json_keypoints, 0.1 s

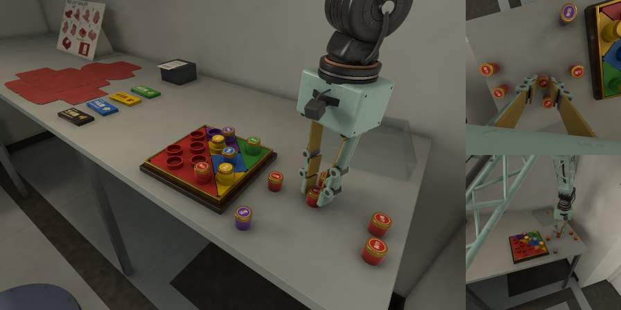R 643 -635 864, 0 0 -100, 34 94 0, 33. Base. Camera 203 -745 1236, 65 50 -57, 61 -79 1
{"arm": {"points": [643.0, -634.7, 983.6, 634.3, -660.0, 863.7, 652.2, -610.5, 863.5]}, "base": [0.0, 0.0, 0.000]}

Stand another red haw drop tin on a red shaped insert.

{"arm": {"points": [642.2, -633.4, 989.6, 634.6, -656.2, 869.7, 650.6, -611.8, 869.5]}, "base": [-0.2, 0.0, 0.000]}
